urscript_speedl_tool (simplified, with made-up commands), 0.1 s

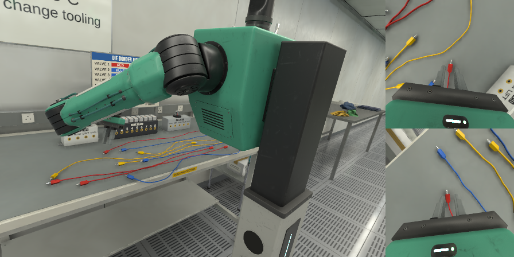R 160 406 1451, 34 94 8, 22 0 -98, 22. L -359 398 942, -11 94 -33, -95 0 32, 22. Base. Camera 457, 3 29 96, 99 -11 0

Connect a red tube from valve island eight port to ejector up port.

right: speedl(in_tool([-0.004, -0.014, 0.017, 0.00, 0.00, 0.00]), a=5)
right: rq_move(203)
left: speedl(in_tool([-0.003, 0.003, 0.018, 0.00, 0.00, 0.00]), a=5)
left: rq_move(204)
set_base([0.000, 0.000, 0.00])
